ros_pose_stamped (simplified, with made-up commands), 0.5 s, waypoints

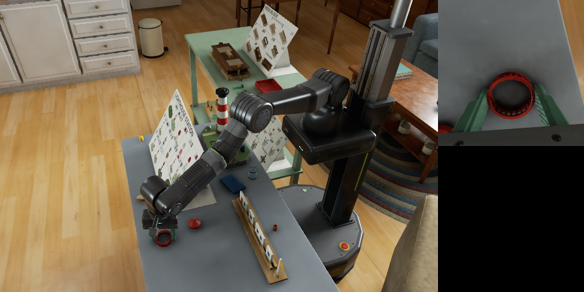R 775 243 755, 1 0 -100, 96 -29 1, 56. Base. Camera 815 984 1739, -24 -74 -63, -95 31 -1
pose: {position: {x: 0.7751, y: 0.2431, z: 0.7549}, orientation: {x: 0.803, y: 0.596, z: 0.003, w: 0.002}}
gripper: {position: 0.0560}
base: {forward: 0.0000, left: 0.0000, turn_left: 0.000}

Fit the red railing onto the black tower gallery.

pose: {position: {x: 0.7544, y: 0.2064, z: 0.9007}, orientation: {x: 0.803, y: 0.596, z: 0.002, w: 0.002}}
gripper: {position: 0.0516}
base: {forward: 0.0001, left: 0.0000, turn_left: 0.000}
